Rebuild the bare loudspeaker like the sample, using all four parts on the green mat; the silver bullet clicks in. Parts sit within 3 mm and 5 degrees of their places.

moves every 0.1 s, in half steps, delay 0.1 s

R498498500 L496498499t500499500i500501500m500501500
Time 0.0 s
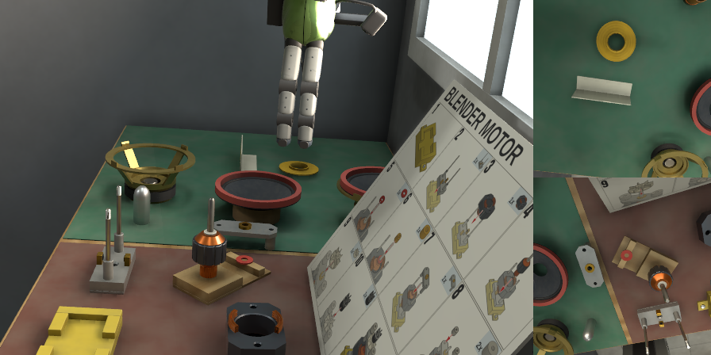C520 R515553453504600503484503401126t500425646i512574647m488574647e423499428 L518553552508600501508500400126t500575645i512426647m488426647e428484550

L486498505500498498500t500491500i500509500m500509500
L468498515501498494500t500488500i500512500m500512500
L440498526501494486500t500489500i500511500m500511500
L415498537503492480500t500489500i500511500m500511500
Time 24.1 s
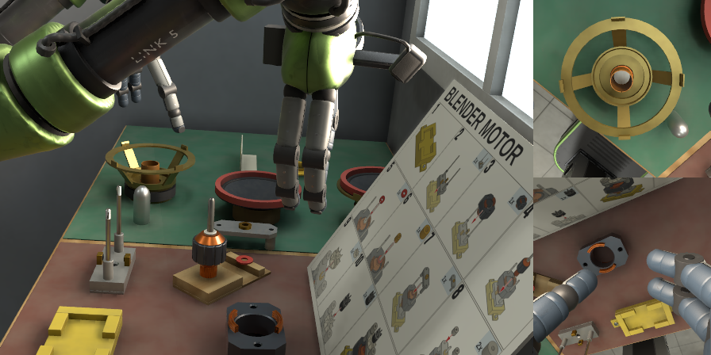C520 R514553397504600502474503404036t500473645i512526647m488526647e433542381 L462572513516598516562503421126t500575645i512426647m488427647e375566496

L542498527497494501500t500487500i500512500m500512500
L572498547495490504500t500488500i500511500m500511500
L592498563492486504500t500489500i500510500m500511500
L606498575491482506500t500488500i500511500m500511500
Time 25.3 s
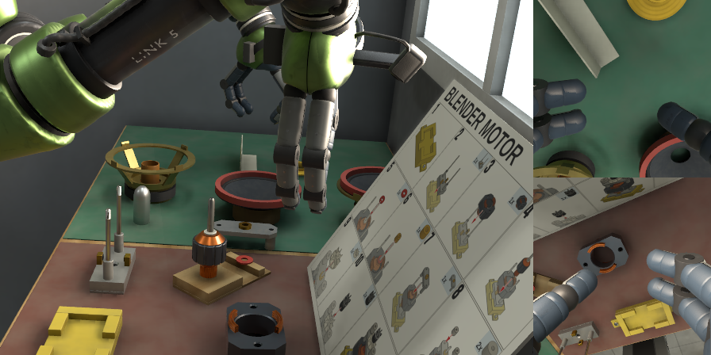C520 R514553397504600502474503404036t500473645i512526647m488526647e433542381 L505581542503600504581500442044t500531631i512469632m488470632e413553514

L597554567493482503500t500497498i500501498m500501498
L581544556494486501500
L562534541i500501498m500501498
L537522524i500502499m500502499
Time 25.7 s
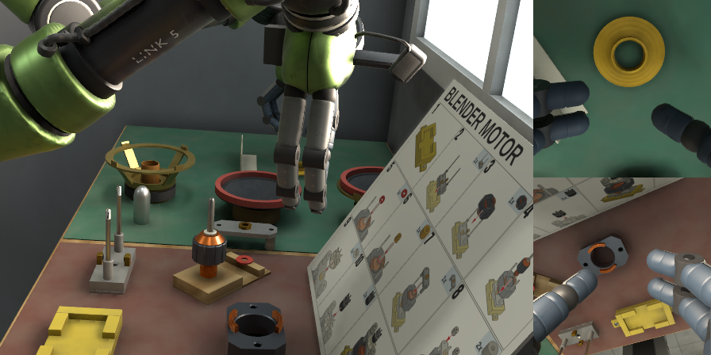C520 R514553397504600502474503404036t500473645i512526647m488526647e433542381 L520589552499600500586501450040t500528629i512471631m488471631e426541522

L518510512t500500501i500502500m500502500
hold
hold
hold
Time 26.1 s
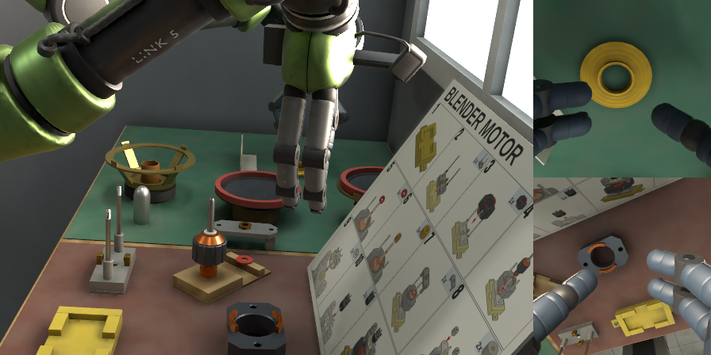C520 R514553397504600502474503404036t500473645i512526647m488526647e433542381 L524591555500600500587500451038t500528630i512473631m488473631e431536525

R498498499
hold
hold
L497498498
L495498497
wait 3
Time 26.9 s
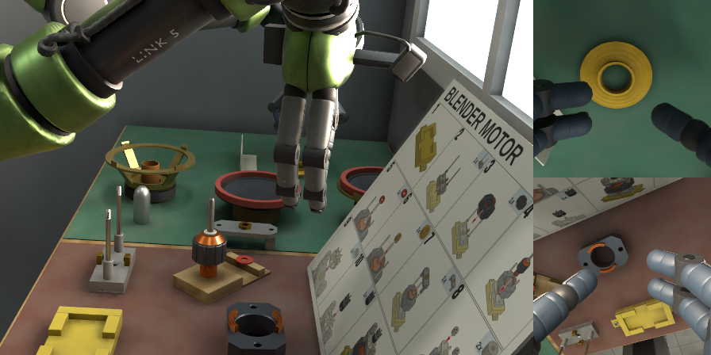C520 R514553397504600502474503404036t500473645i512526647m488526647e433542381 L524592555500600500587500451038t500528630i512473631m488473631e430536525

L494514498500506500500
L491532499500512500500
L491548499500518500500
L491554499501520498500
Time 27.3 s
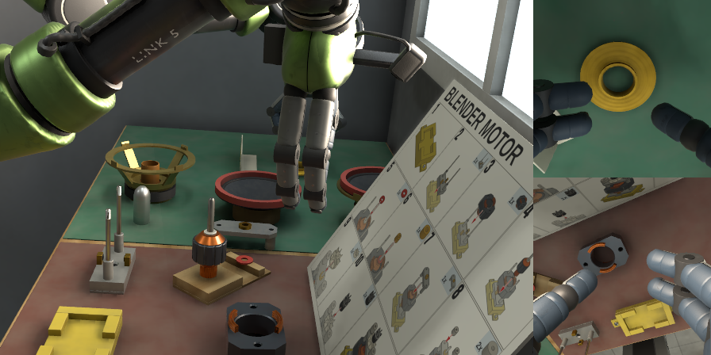C520 R514553397504600502474503404036t500473645i512526647m488526647e433542381 L523596555500600500584500446038t500528630i512473631m488473631e431536525

L493550500501516498500
L494544498
L497536498
L497530498500502500500
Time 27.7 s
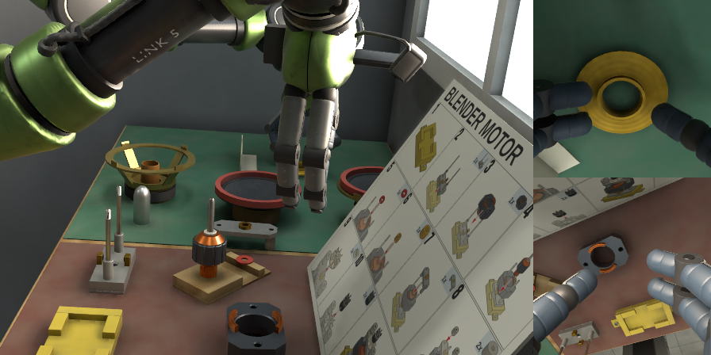C520 R514553397504600502474503404036t500473645i512526647m488526647e433542381 L522604555500600500580500440038t500528630i512473631m488473631e431535526

L498520499
hold
hold
Lt500501500
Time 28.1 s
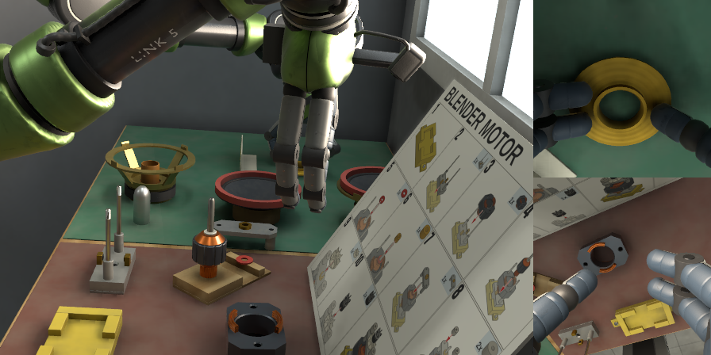C520 R514553397504600502474503404036t500473645i512526647m488526647e433542381 L523605555501600500580500440037t500527629i512473631m488473630e432534526

hold
hold
Lt500502501
Lt500496501i500505500m500505500
hold
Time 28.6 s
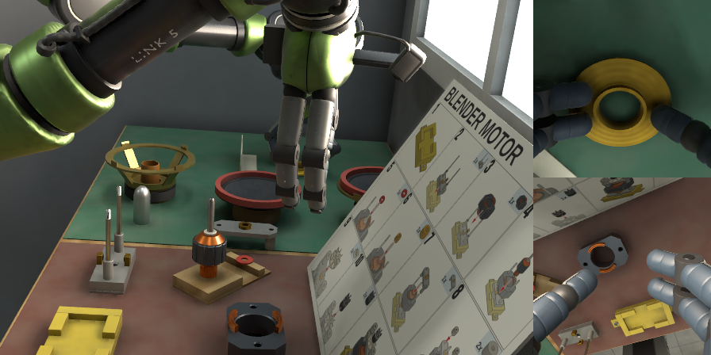C520 R514553397504600502474503404036t500473645i512526647m488526647e433542381 L523606555501600500580499440036t500527629i512474630m488474630e432533527

Li500505500m500505500
L494504498t500496501i500505500m500500501
Lt500496501i500505500m500499500
Lt500496501i500502500
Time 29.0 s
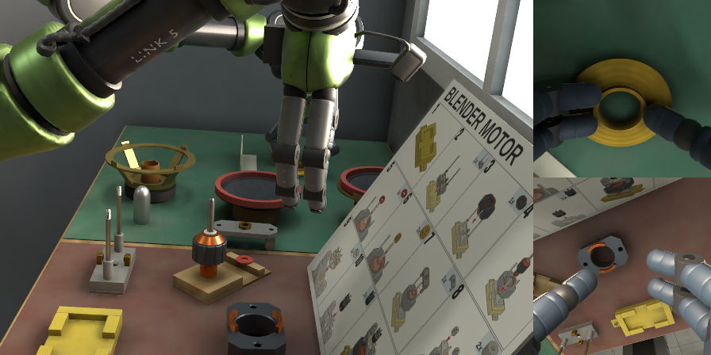C520 R514553397504600502474503404036t500473645i512526647m488526647e433542381 L523606555501600500580499440026t500521629i512479631m488476631e432533527

Lt500501500i500501499m500501499
Lt500499499i500503498m500503499
L495504497m500504499
L495500497
L495498497m500502500
L495494497t500498500
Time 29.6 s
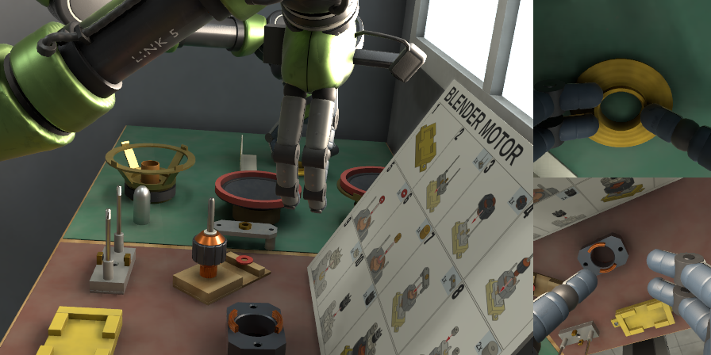C520 R514553397504600502474503404036t500473645i512526647m488526647e433542381 L522606555500600500580500440025t500521628i512480630m488478630e432534527

L497488498m500502500
L498484496t500497499i500503499m500503499
L498478496t500497499i500504499m500503499
L497472498t500496498m500503499
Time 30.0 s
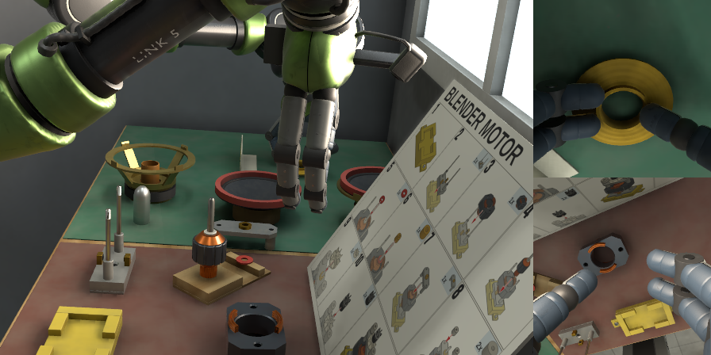C520 R514553397504600502474503404036t500473645i512526647m488526647e433542381 L522604555500600500580500440023t500520628i512480630m488479630e432534526

L497462498
L497448498
L488428492
L477406485500496500500
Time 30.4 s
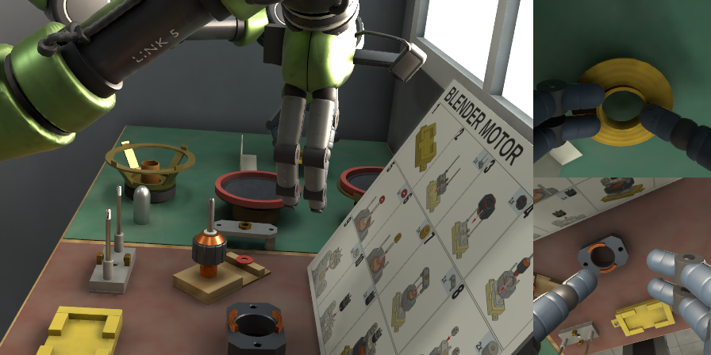C520 R514553397504600502474503404036t500473645i512526647m488526647e433542381 L522597554500600500580500440023t500520628i512481630m488479630e430536525

L457396471500492500500
L436396455500486500500
L413410440502482501500
L396430429501480503500
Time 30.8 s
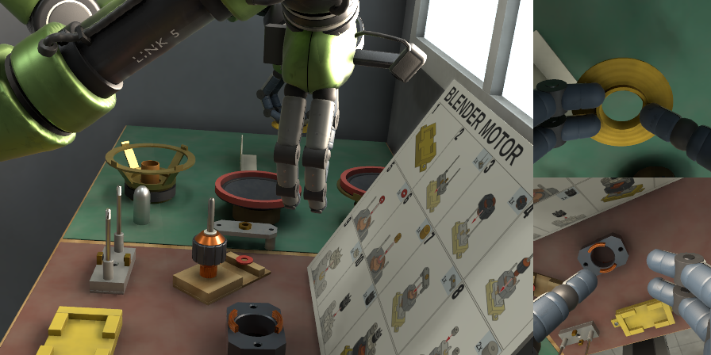C520 R514553397504600502474503404036t500473645i512526647m488526647e433542381 L514581549501600500584500445023t500520628i512481630m488479630e423544521

L386452422499478502500
L379472418499476502500
L376488416499474502500
L376498416499474502500
